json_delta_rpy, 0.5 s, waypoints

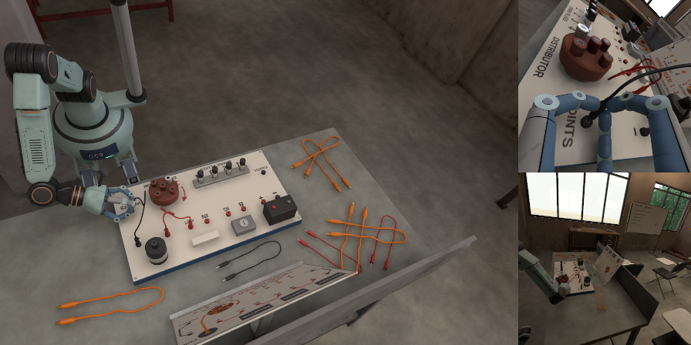R 491 86 70, 27 88 -39, 96 -27 8, 10, tips 0 -15 132, 10 5 131, -10 6 132. Base. Camera 1153 115 1047, -52 32 -79, 40 91 10

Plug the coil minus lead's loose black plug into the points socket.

{"arm": {"position": {"x": -4.0, "y": -12.0, "z": -0.8}, "rotation": {"roll": -1.0, "pitch": 0.3, "yaw": 0.0}, "grip": 0.00, "thumb": {"thumb_x": 0.0, "thumb_y": 5.5, "thumb_z": -1.7}, "index": {"index_x": -5.7, "index_y": -3.0, "index_z": -3.1}, "middle": {"middle_x": 4.7, "middle_y": -3.7, "middle_z": -3.2}}, "base": {"forward": 0.0, "left": 0.1, "turn_left": 0.0}}
